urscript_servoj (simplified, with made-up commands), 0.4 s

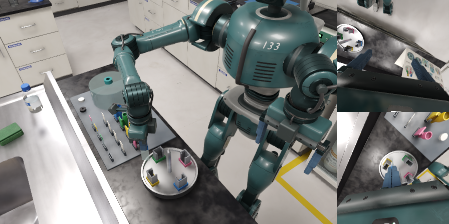R joints 80 29 -81 94 -98 95 114, 476 -104 164, 0 0 -100, -77 -64 0, 0. L joints -22 126 40 125 125 -82 52, 334 249 325, 0 0 -100, 0 100 0, 110. Torso joints 466. Base. Camera 771 355 797, -49 -55 -67, -73 68 -3
right: servoj([1.4035, 0.5121, -1.4086, 1.6460, -1.7115, 1.6618, 1.9973])
right: rq_move(255)
left: servoj([-0.3791, 2.1967, 0.7055, 2.1795, 2.1762, -1.4282, 0.9016])
left: rq_move(0)
set_torso([0.466])
set_base([0.000, 0.000, 0.0000])

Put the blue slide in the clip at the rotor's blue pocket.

right: servoj([1.4385, 0.2510, -1.4712, 1.6171, -1.6950, 1.6394, 1.6130])
left: servoj([-0.3774, 2.1978, 0.7073, 2.1777, 2.1793, -1.4303, 0.9011])
set_torso([0.465])
set_base([0.000, 0.000, -0.0001])
